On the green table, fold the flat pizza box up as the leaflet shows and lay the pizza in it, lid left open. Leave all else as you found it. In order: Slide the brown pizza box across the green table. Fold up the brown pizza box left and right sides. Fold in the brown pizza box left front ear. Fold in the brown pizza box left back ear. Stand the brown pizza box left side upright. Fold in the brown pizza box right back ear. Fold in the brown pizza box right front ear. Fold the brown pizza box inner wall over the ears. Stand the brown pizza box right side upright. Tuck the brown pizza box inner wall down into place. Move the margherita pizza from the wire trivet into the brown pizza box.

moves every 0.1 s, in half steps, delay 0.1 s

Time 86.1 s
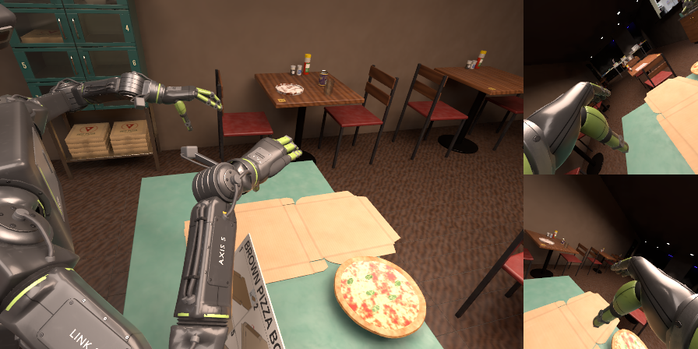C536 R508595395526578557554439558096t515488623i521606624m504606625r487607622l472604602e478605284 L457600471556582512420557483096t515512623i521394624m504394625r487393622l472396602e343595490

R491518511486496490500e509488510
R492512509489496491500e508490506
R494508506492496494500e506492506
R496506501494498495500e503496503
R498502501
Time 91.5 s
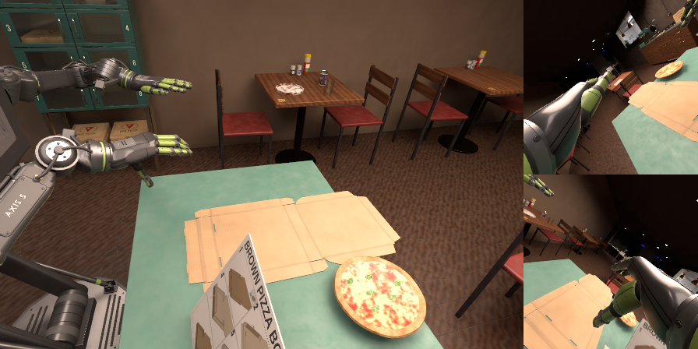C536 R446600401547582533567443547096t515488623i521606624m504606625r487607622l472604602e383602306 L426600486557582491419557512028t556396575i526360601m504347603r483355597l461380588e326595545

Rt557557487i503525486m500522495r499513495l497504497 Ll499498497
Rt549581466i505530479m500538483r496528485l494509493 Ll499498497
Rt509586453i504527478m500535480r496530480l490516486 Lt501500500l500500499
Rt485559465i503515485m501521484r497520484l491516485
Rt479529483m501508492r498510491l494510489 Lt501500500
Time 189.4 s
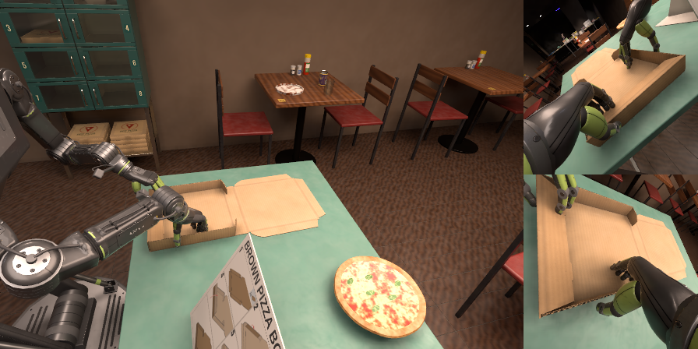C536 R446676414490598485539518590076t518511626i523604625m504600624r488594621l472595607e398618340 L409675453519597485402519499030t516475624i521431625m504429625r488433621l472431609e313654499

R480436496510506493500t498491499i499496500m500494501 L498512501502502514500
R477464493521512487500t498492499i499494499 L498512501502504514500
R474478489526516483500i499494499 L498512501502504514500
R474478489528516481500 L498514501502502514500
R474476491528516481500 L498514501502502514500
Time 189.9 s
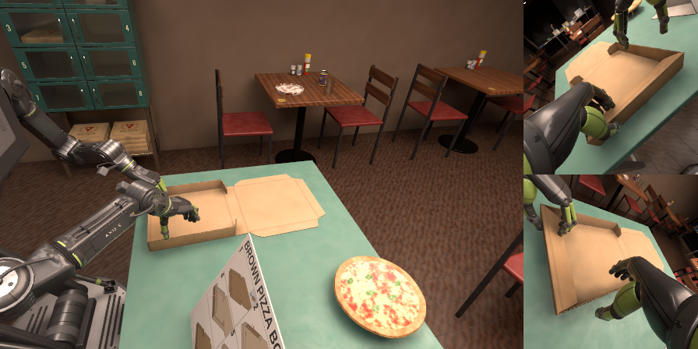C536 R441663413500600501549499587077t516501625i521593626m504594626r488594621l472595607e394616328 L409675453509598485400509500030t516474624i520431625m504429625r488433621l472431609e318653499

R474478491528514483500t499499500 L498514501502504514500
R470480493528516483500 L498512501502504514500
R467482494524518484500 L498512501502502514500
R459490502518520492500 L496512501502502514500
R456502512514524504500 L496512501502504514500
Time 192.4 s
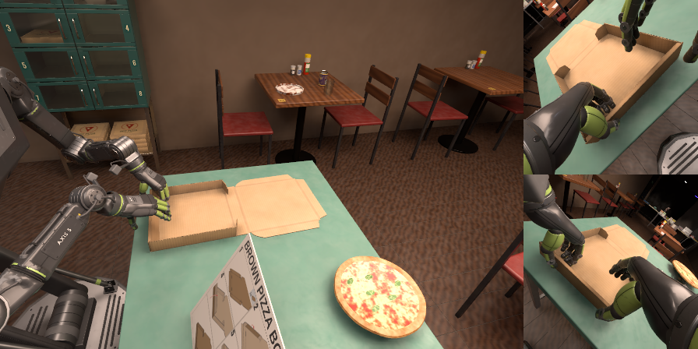C536 R419664420503598520582486555078t515500625i521593625m504594626r488594621l472595607e376634324 L409678453487598486401487503020t517469623i521432625m504435624r488437621l472434609e329651497

Lt499494499i500506499m500500501
Ri500497500m500498500r500497500l501498501 Lt499495499i500507498
R499514504494498508500t500503500i500495500m500495500r500495500l501496502 Lt500486496i500511497m500502499r500502500
R499534509485498519500i500495500r500495500l500496502 Lt501475491i499516495m500505498r500503499
R499544511484498522500t500503500i500495500m500495500r500495500l500495501 Lt502475490i499516495r500502499
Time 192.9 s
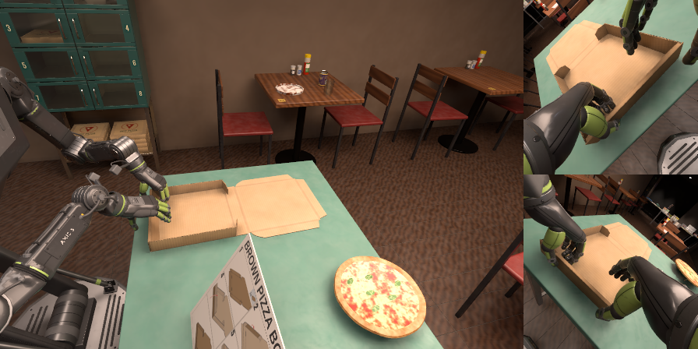C536 R419666420499599517582491556073t515502625i521589625m504590626r488591621l473591608e377634325 L409678453487598486401487503020t517469624i521433625m504435624r488439621l472435609e329651497

R499544509487498519500t500503500i500495500m500495500r500495500l500495500 Lt502474489i499518494m500506498r500503499l500501500
R499544504492498513500t500503500i500495500m500495500r500495500l500495500 Lt502473489i500519494r500502500
R499542503494498508500t500503500i500495500m500495500r500495500l500495500 Lm500507498
R500530500t500503500i500495500m500495500r500495500l500494500
R500510500498500501500t500503500i500495500m500495500r500495500l500495500 Lr500499500
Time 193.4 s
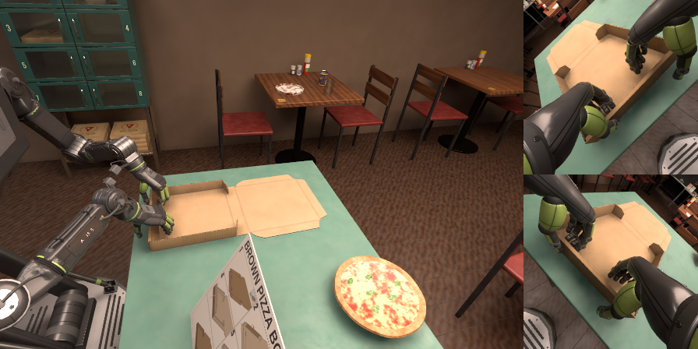C536 R418678421485599507581508557061t515506625i521582625m504583626r488583621l473583609e380636331 L409678453487598486401488503018t517468623i521433625m504436624r488442620l472436609e329651497

Rt500503500i500495500m500495500r500495500l500495500
R498498501t500504500i500495500m500495500r500495500l500494500
Ri500495500m500495500r500495500l500495500
Rt500504500i500495500m500495500r500495500l500495500
Rt500505500i500495500m500495500r500495500l500495500
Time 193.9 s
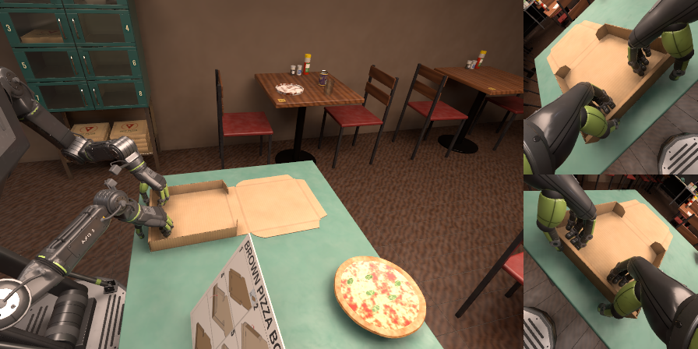C536 R418679421485599507582508557048t515511625i521574625m504575626r488575622l473574609e380636332 L409678453487598486401488503018t517468623i521433625m504436624r488441620l472436609e329651497

Rt500505500i500495500m500495500r500495500l500495500
Rt500506500i500495500m500494500r500495500l500495500
Rt500506500i500495500m500494500r500495500l500495500
Rt500506500i500500499m500494500r500495500l500495500
Rt500507500i500501500m500494500r500495500l500495500
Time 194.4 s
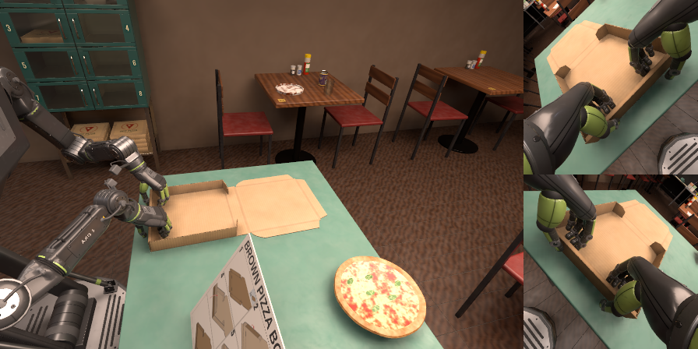C536 R418679421485599507582508557032t515519625i521568626m504566626r488567622l472566609e380636332 L409678453487598486401488503018t517468623i521433625m504436624r488441620l472436609e329651497

Rt500507500m500494500r500495500l500495500
Rt500507499m500499499r500495500l500495500
Rt500507500r500495500l500495500
Rt500502500i500498500m500498499r500498500
Rt501513496i500492498m500493498l500502500
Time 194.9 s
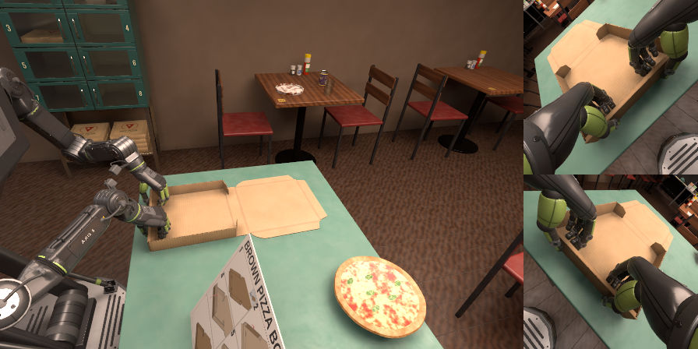C536 R418679421485599507581508557023t515528625i521569626m504564625r488559622l472558609e380636332 L409678453487598486401488503018t517468623i521434625m504436624r488441620l472436609e329651497

Rt502524491i499486496m500490497
Rt503531487i499484495m500488495
Rm500488495 Lt501474489i499519493m501506497r500501500
Rt503529488i500486495m501487495r500499500 Lt501473489i499521493m501508497l500502500
Ri500485495m501487495r500498500l500499500
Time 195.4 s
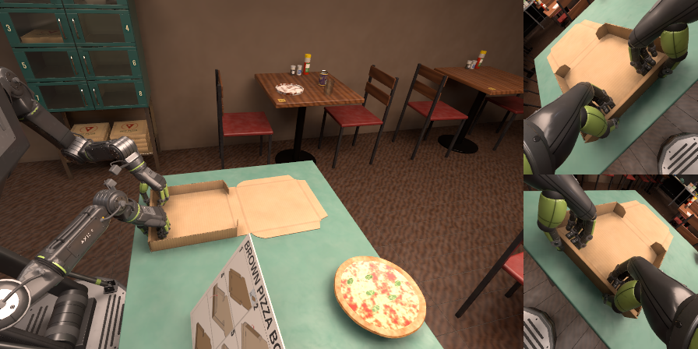C536 R418679421486599507582508557015t515532623i520565625m503562625r488559622l472561609e379636332 L409678453487598486401487503015t516466623i521434625m504437624r488442620l472436609e329651497

Ri500485495m501487495
Ri499485495r500498500l500498500 Lt502477491i499520493r500502500l500501500
L496500501i499520493m500505499l500502500
Rt502516494i499488497m500493498l501498500
Rt501512496i500491498m500494498r500499500 Li498521492r500502500
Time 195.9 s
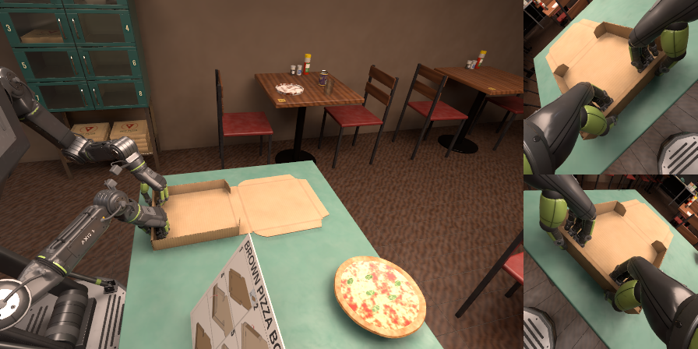C536 R418679421485599507582508557004t515539622i520561624m504556624r488556622l472558609e379636332 L409678453486598486401487503005t516460622i523438625m505442623r488444620l472440609e329651498

Lt502479491i497521491m500505498l500502500
Rt502516495i500490497m501493498r500498500l500498500
Lr500502500
hold
Rt501517493i499488496m500492496r500498500l500498500
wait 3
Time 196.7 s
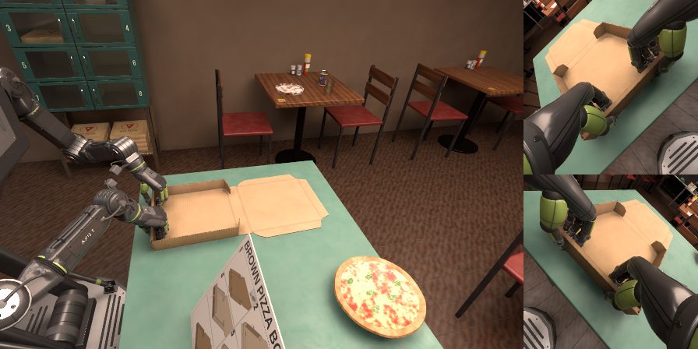C536 R418679421485599507582508557004t515538623i521560625m504555625r488553622l472554609e380636332 L409678453486598486401487504004t516460622i519439625m504443623r488447621l472442609e329651498

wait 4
Rt500512496i500493498m500495498 L498502501
Rt500503499i500498499m500499499 L498506501t502482493i501519493m500504499
Rt500498500i500501500m500501500r500502500l500502500 L498508501t502483494i501518494
Rt500497500i500503500m500503500r500504500l500504500 L496510501t502484494i501517494m500503499r500499500
Rt500494500i500506500m500509500r500509500l500508500 Lt501484494m500502499
R498496501502500499500t500492501i500507500m500510500r500511500l498511500 L496510499i500516494
R499480503507502489500t500494501i500502500m500507500r500509500l500510500 Lt500485494m500501500r500501500
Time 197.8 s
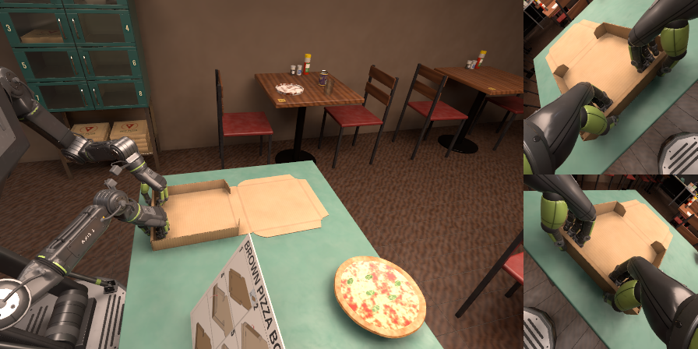C536 R418679421485599507582508557012t515534623i521564625m504559625r488557622l472559609e380636332 L409679453487598486401487504004t517461623i521440625m504444623r488446621l472442609e329651498

R497462503516504476500i500499500m500502500 Li499515494r500501500
R494458502520506471500l501502500
R493464498520506471500
R491466499520504471500
R494470500520502471500
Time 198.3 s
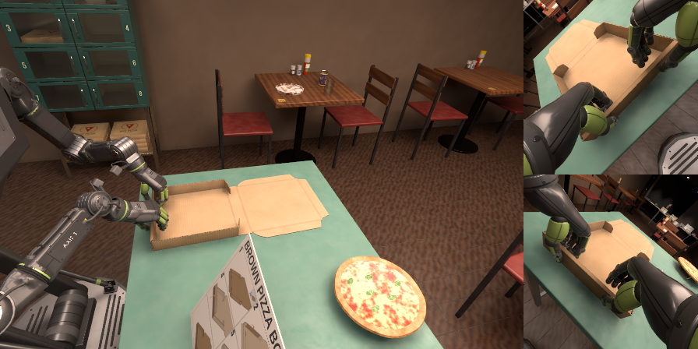C536 R419671422505598520583485554023t515528624i521566625m504566625r488566622l472568609e373638326 L409679453487598486401487504004t517461623i520440625m504444623r488447621l472442609e329651498

R497476503518498469500
R499482504518494469500e464508478
R500488506516490470500e466506479
R502494506515486468500e466508485
R504496507513486469500
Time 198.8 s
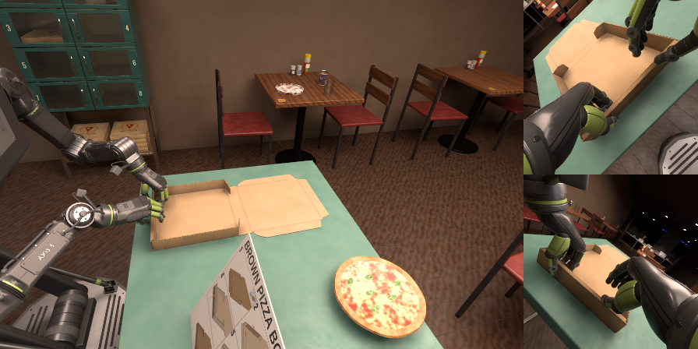C536 R419665423530588537572454551023t515528624i521566625m504566625r488566622l472568609e363640320 L409679453487598486401487504005t517462623i520440625m504444623r488447621l472442609e329652498

R504498507514486471500
R504496507514486471500
R504500505512486471500
R504512505509492481500
R506524505
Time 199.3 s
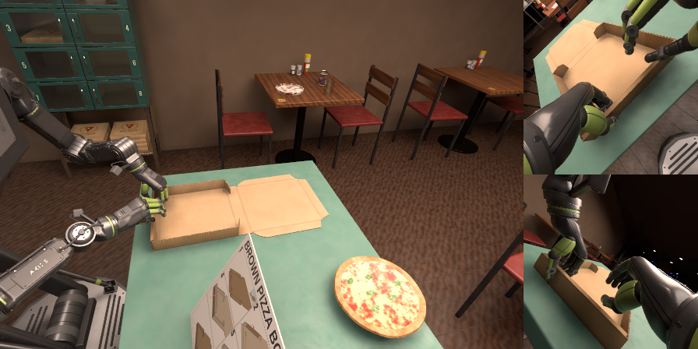C536 R421664425547571552549430552023t515528624i521566625m504566625r488566622l472568609e352645320 L409679453487598486401487504005t517462623i520440625m504444623r488447621l472442609e329652498

R503526503
R501524502 Lt499485495r500499500
R498526501
R498530501t500494501
R501536502t500490502
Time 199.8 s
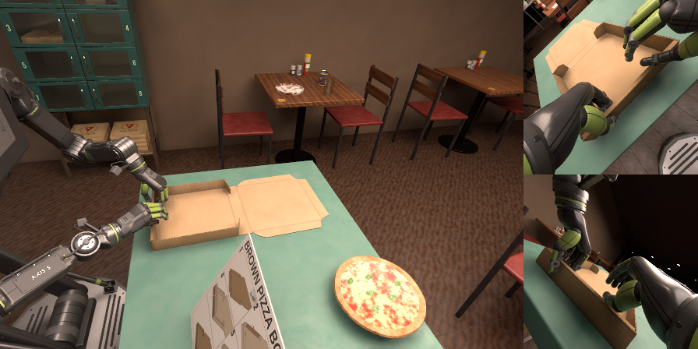C536 R422669426549568554546427551014t515536622i521566625m504566625r488566622l472568609e347649324 L409679453487598486401487504005t516461623i520440625m504444623r488446621l472442609e329652498

R501540502499500503500t501484504
R503536501t501479505
Rt502473506
R506532505t502469506
Rt502465506
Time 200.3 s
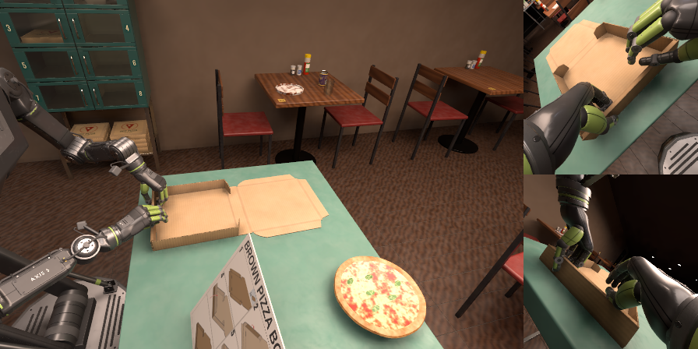C536 R422671425548569555546427551005t514545620i521566625m504566625r488566622l472568609e346649325 L409679453487598487401488504005t516460623i520439625m504443624r488446621l472442609e329652498

R504532505t503462506
Rt503459505 Lt499488495i500517494
Rt504457504
Rt504456503
Rt505456503
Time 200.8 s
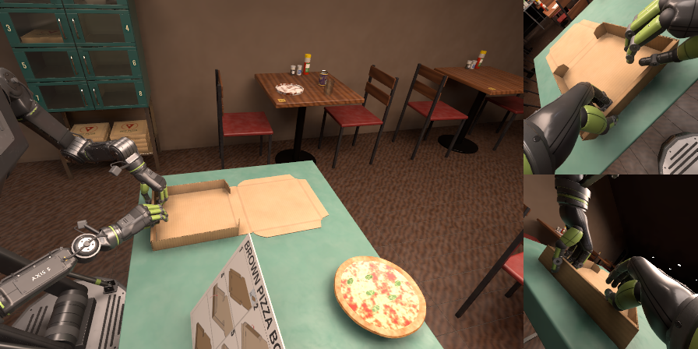C536 R422670426548569555545427551010t514540621i521566625m504566625r488566622l472568609e347649325 L409679453487598487401487504005t516460623i520439625m504443624r488446621l472442609e329652497

Rt505457503 L503500501500500500500
Rt506458503
hold
Rt506459502
Rt507459502
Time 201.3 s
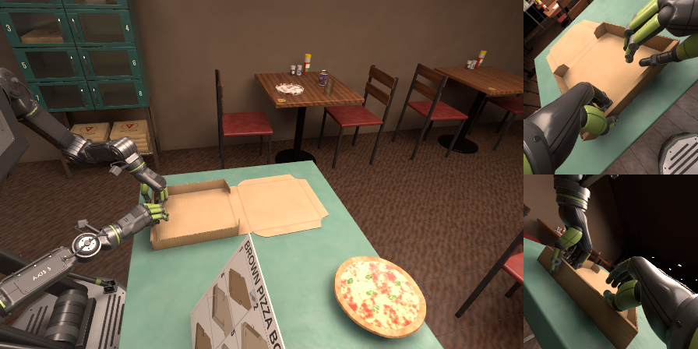C536 R423670426548569555545427552013t515538622i521566625m504566625r488566622l472568609e348649324 L409679453487598487401488503005t516461623i520440625m504443624r488446621l472442609e329652497

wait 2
Rt507459502
Li500516494
R497532503 Lt500494498i501508498m500501500
R496516501 Lt500501500i500499500m500499500
R497500503 Lt500502500i500498500m500497500r500497500l500497500
R496490501 Lt499503500i499495500m500495500r500495500l500495500
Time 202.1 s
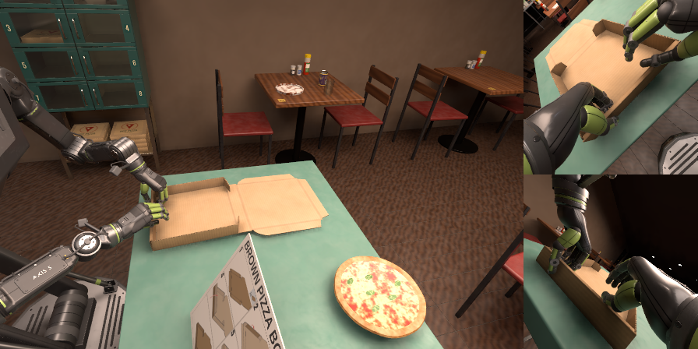C536 R423668426548569554546428552020t518531624i521566625m504566625r488566622l472568609e349648324 L409679453487598486401487504008t517464624i520439625m504442624r488446621l472442609e329652497

R496482499t504470500 Lt499512500i500488500m500488501r500485501l500489500
R497474499t502480499 Lt498519500i501487500m500486501r500481501l500484500
R498474501t498493499 Lt498519500m500488501l500486500
Rt495513500 Lt499508500r500492500l501491500
Rt493524500 Lt500501500m500496501
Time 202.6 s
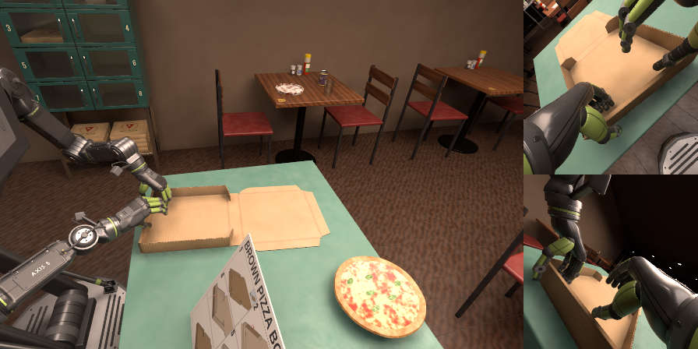C536 R423663426547570554547428552050t522501625i521566625m504566625r488566622l472568609e352646321 L410679453487598487401487504044t515484624i520425625m504427625r488425622l472423610e329652497

Rt495523500 Lt501498500
Rt497515499
Rt499504499i500503500m500503500r500503500l500504500 Lm500497500
R503490495495504506500t500493499i500510500m500510500r500510500l500511500 L498478501501500502500
R508480485488510514500r500510500 L494446500
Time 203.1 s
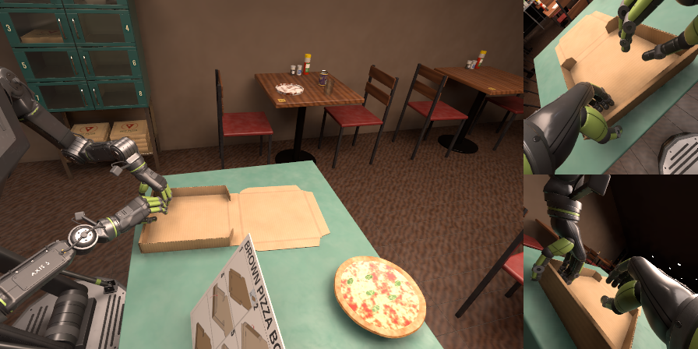C536 R423663426547570554547428551027t515525624i521568625m504568625r488568622l472571609e352646321 L410679453487598487401487504044t515483624i520424625m504424625r488424622l473421610e329652497

R510472478481514521500t500494500l500506500 L495422504501500497500m500500501
R509474476480516523500 L497418511503498491500m500501500
R509474476480516523500 L500430521505498484500
R510474478480514523500 L503448530507496477500
R512472477480514523500e555462502 L505462536510494472500m500501500
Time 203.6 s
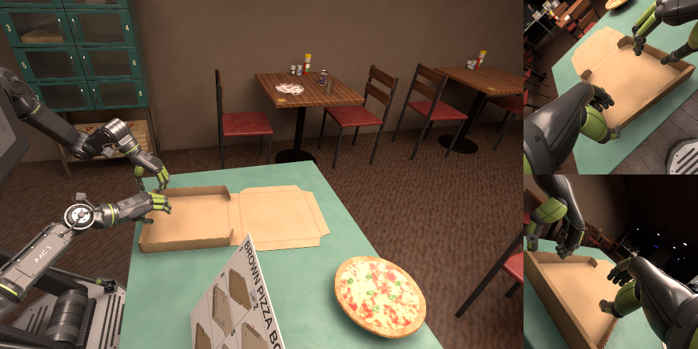C536 R426657419538585535566448554043t515518624i521576625m504576625r488577622l472579609e366636316 L410660456495599490400495502044t515483624i520424625m504423625r488424622l473421610e334649500

R512472477480516523500e553466509 L505466536509494470500
R512474477482516524500 L505466536509496470500
R512476477482516524500 L505466536512496471500
R517482486492522521500 L510476526502484480500
R521492500508536518500 L523492512487468492500
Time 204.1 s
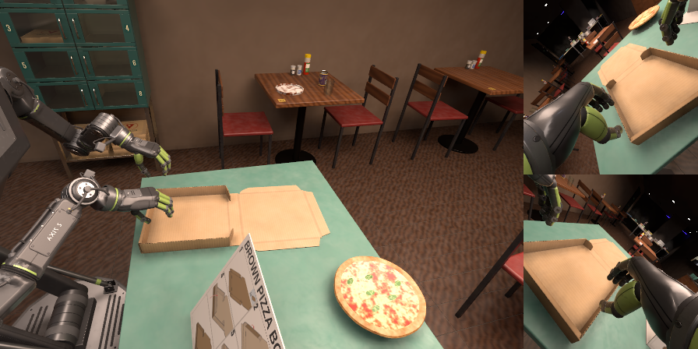C536 R429651412522596515583473549043t515518624i521576625m504576625r488577622l472579609e379628319 L413651466522598500402522497044t515483624i520424625m504424625r488424622l473421610e327648506

R524502509517546515500 L530502503477458499500
R527506512521548514500 L534504502475454501500
R529504512521548514500 L534504502475454501500
R528502510521548514500 L533502504475454501500e534504454
R528502510521550514500e507522555 L533502506473454502500e539492477
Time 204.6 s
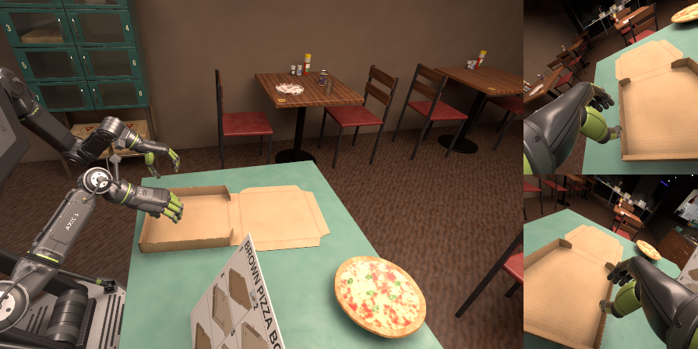C536 R436652415515596524598483507043t515518624i521576625m504576625r488577622l472579609e381635331 L422652467525596488412517456044t515483624i520424625m504424625r488424622l473421610e331652494

R531502511521550514500 L535502506473454502500e544484493
R533502511521548514500 L536502508475456501500e546480498
R532504509521548514500 L535502510475456501500e546478500
R532502507521548514500 L535502510475454501500e546476500
R533500506521548514500 L535500510473454502500e546472500
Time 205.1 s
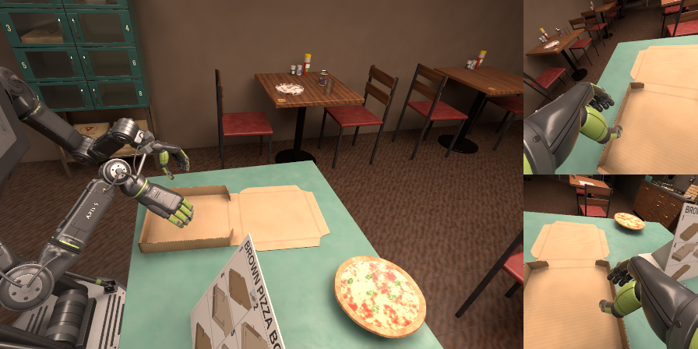C536 R445653418516592536592500460043t515518624i521576625m504576625r488577622l472579609e382640346 L432653469531592477439501421044t515483624i520424625m504424625r488424622l473421610e342649491

R535502506521548512500 L535500510473456502500e544470501
R535502504521548512500 L536502514473456502500e544470501
R535502504521548514500e517490547 L536502514475454501500e542470501
R534502502521548514500e529476533 L534502515475454501500e542466501
R536502501521548514500e534468523 L534502516475454501500e540464502
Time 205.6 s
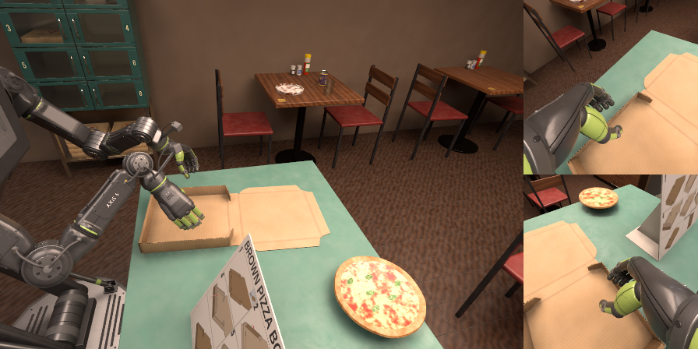C536 R455654420523586546564522427043t515518624i521576625m504576625r488577622l472579609e384640360 L443654472540587471477478405044t515483624i520424625m504424625r488424622l473421610e354641491

R535504497521548514500e535464518 L535502518473454502500e539464503
R537502497521548514500e535462518 L533502519473456502500e538462501
R535502497521546514500e533462517 L531502518475456501500e536462501
R525500499516534512500e523472514 L523500514482466502500e527470500
R510498497508516506500e511486507 Le515486500
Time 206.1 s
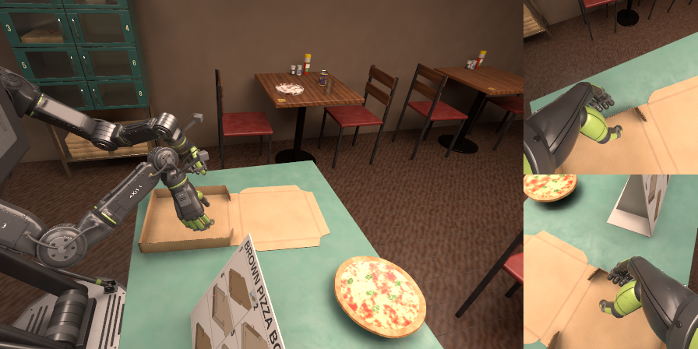C536 R465655419533580550524544413043t515518624i521576625m504576625r488577622l472579609e393631365 L453655477551581470517456412044t515483624i520424625m504424625r488424622l473421610e363632492

Re503496501
L496496499500500500500
hold
hold
hold
L498496501
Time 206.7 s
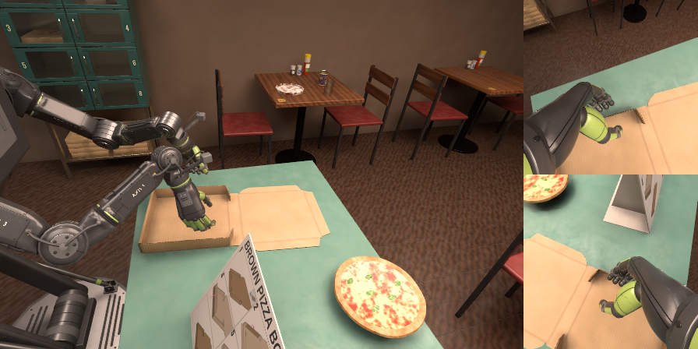C536 R466655419533580550520546413043t515518624i521576625m504576625r488577622l472579609e394630366 L453655477552580470520455413044t515483624i520424625m504424625r488424622l473421610e365630492

L498496501
hold
L498498501
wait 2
B500503497
B499508492
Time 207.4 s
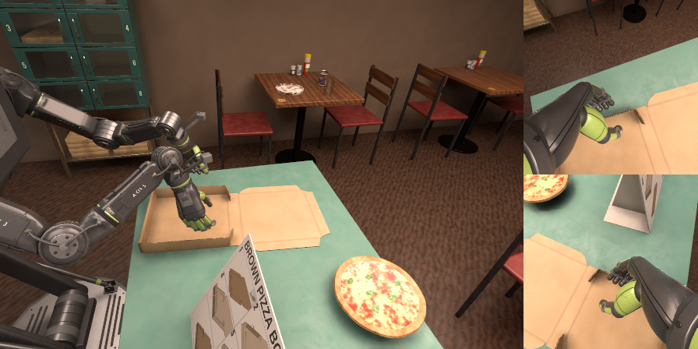C536 R466655419533580550520546413043t515518624i521576625m504576625r488577622l472579609e394630366 L453655478552580470520455413044t515483624i520424625m504424625r488424622l473421610e365630492

B499514487
B498519482
B498524477
B497529472
B497534468
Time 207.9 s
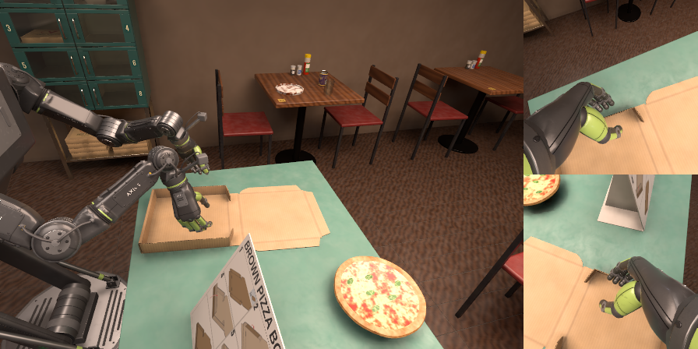C536 R463655418536580548514546412043t515518624i521576625m504576625r488577622l472579609e389630369 L454655477550580467514455412044t515483624i520424625m504424625r488424622l473421610e367630496

B497539463
B497543458
B497547454
R499498503 B496551451
B496555448
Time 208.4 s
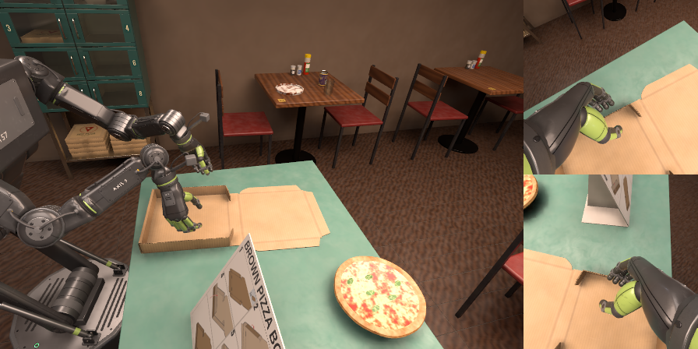C536 R456655416543580542501546411043t515518624i521576625m504576625r488577622l472579609e376630379 L456655476544580460501455411044t515483624i520424625m504424625r488424622l473421610e372630508

B496558444
B497561441
B496564438
B496566437
B496568435
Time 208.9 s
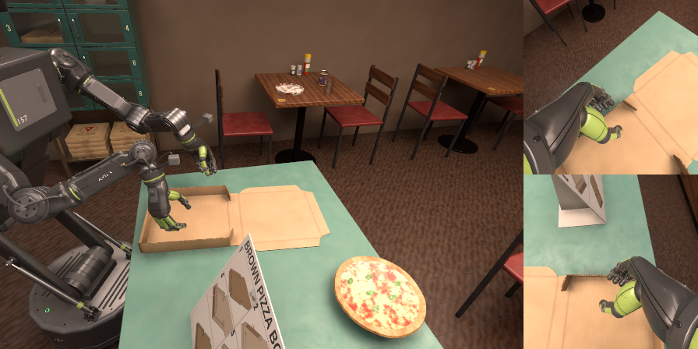C536 R446655416551580532482546413043t515518624i521576625m504576625r488577622l472579609e360630396 L459655475534580451481455413044t515483624i520424625m504424625r488424622l473421610e384630523

B497570433
B497571432
B497571432
B496571432
B496571432
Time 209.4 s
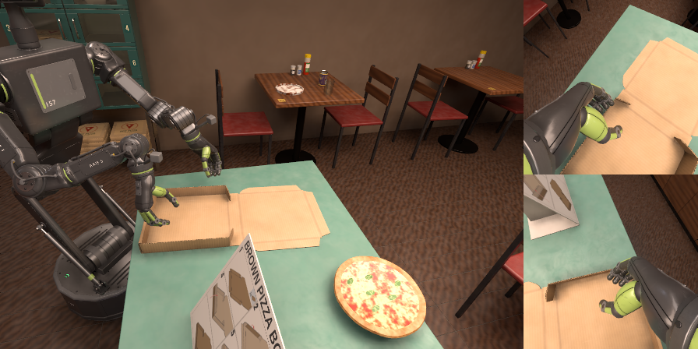C536 R434655419557580518461546420043t515518624i521576625m504576625r488577622l472579609e346630421 L462655472521580444460455420044t515483624i520424625m504424625r488424622l473421610e401630538

B496570432
B497570433
B497568435
B496566436
B496563438
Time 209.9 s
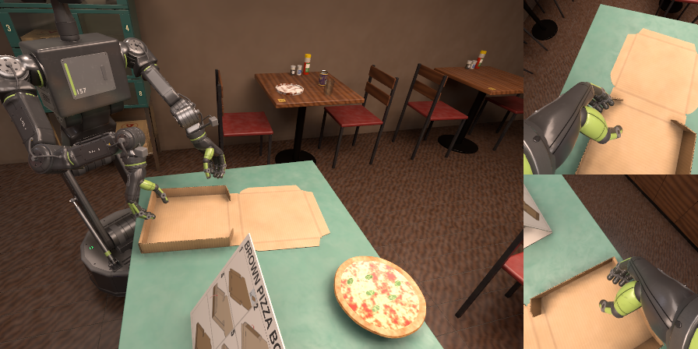C536 R424655425560580503442546433043t515518624i521576625m504576625r488577622l472579609e339630448 L464655469506580441442455433044t515483624i520424625m504424625r488424622l473421610e421630548

B497561441
B497558444
B496555448
B496552451
B497548454
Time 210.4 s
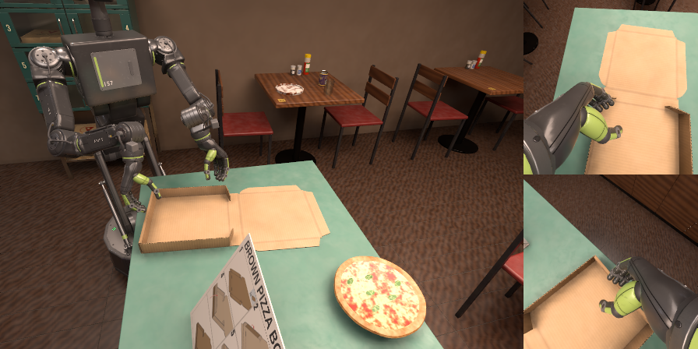C536 R417655431559580490429546446043t515518624i521576625m504576625r488577622l472579609e338630473 L465655466494580441429455446044t515483624i520424625m504424625r488424622l473421610e440630552

B497543458
B497538463
B497534468
B497529472
B498524477
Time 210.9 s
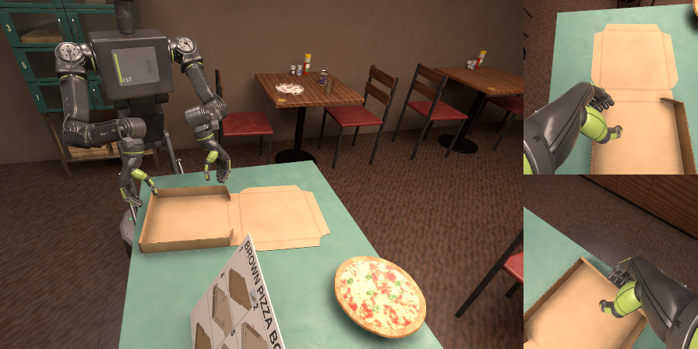C536 R412655436557580482422546457043t515518624i521576625m504576625r488577622l472579609e341630489 L465655464485580442422455457044t515483624i520424625m504424625r488424622l473421610e453630553

B498519481
B499514487
B499508492
hold
B500503498
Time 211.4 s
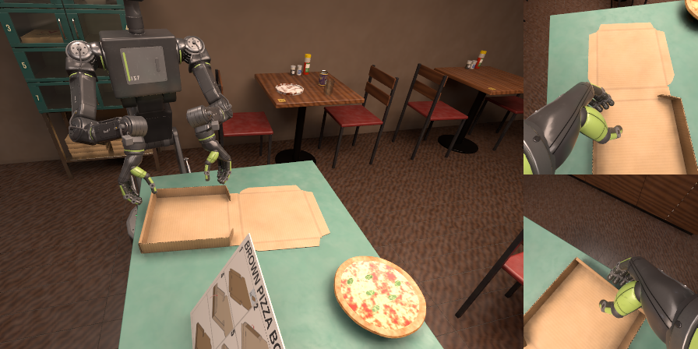C536 R411655438556580479420546461043t515518624i521576625m504576625r488577622l472579609e343630496 L465655464482580443420454461044t515483624i520424625m504424625r488424622l473421610e459630553

B500507498
B500513496
B500518495
B500524493
B500528491
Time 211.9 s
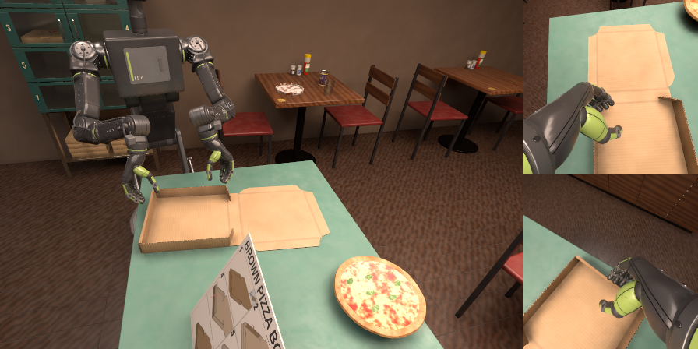C536 R414655440556580478420546462043t515518624i521576625m504576625r488577622l472579609e346630499 L469655465482580443419455462044t515483624i520424625m504424625r488424622l473421610e463630554

B501533489
B501537488
B501541486
B500545485
B501549484
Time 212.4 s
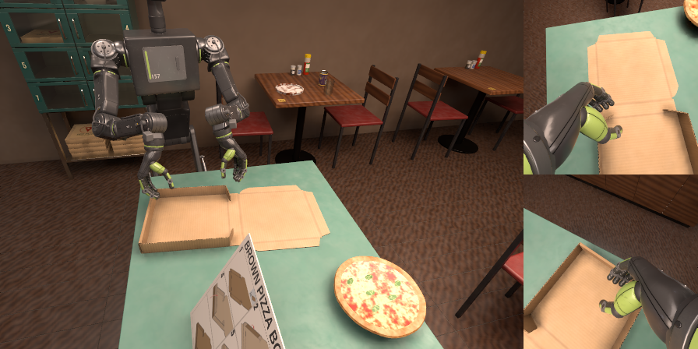C536 R425655446555580476418546466043t515518624i521576625m504576625r488577622l472579609e359630507 L480655468479580444418455466044t515483624i520424625m504424625r488424622l473421610e478630557

B501553483
B501557482
B501560481
B501562480
B501564479
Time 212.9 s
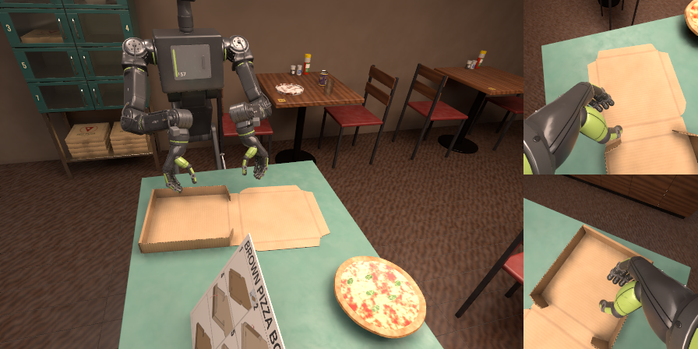C536 R443655455553580472416546472043t515518624i521576625m504576625r488577622l472579609e380630520 L500655473475580446415455472044t515483624i520424625m504424625r488424622l473421610e503630562

B502566479
B502568478
B501569478
B501570477
B502570477
